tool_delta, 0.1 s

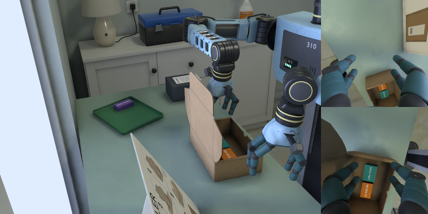R 157 544 988, -7 99 14, 91 0 42, 70, tips 19 -43 131, 19 43 131, -19 43 131, -19 -43 131. L 236 521 649, -18 98 1, -98 -18 2, 80, tips 19 48 131, 19 -48 131, -19 -48 131, -19 47 131. Base. Camera 661, -3 46 89, 100 6 0

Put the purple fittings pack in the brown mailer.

R582521503504500465501t500500500i500501500m500500500r500500500 L500500500500500500499t500499500i500501500m500501500r500500500 B500500500
